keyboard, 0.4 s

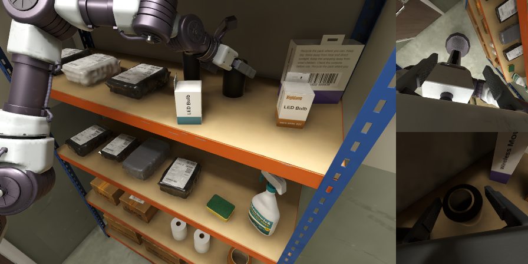R 116 232 607, 66 54 52, 61 3 -80, 98. L -628 148 437, 0 100 0, 96 0 29, 104. Camera 1686, -1 62 79, 100 2 0

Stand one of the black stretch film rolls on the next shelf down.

R> d5 f10 w2 k1 e1 L> a1 s1
